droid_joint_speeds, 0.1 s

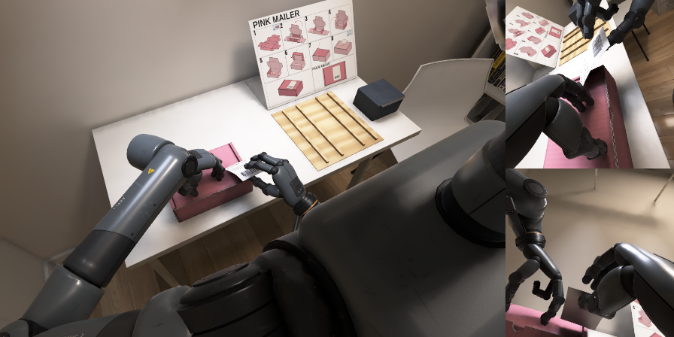R joints -29 17 -52 127 53 29 -52, 398 35 929, 84 44 -32, 41 -12 90, 18, tips 17 30 123, 25 64 125, 6 64 124, -13 40 66. L joints 23 64 -39 126 72 -59 -18, 460 141 870, -1 5 -100, -33 94 5, 60, tips 17 -8 124, 27 -85 125, 6 -84 124, -13 -40 67. Torso joints 660. Base. Camera 42 225 1501, 52 -28 -81, -48 -88 0

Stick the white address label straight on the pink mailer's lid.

[0.00, 0.00, 0.00, 0.00, 0.00, 0.00, 0.00, 0.82, 0.000, 0.000, 0.000, 0.000, 0.000, 0.000, 0.000, 0.000, 0.000, 0.000, 0.000, 0.000, 0.00, 0.00, -0.01, 0.00, -0.01, 0.00, 0.01, 0.37, 0.000, 0.000, 0.000, 0.000, 0.000, 0.000, 0.000, 0.000, 0.000, 0.000, 0.000, 0.000, 0.000, 0.000, 0.000, 0.00]
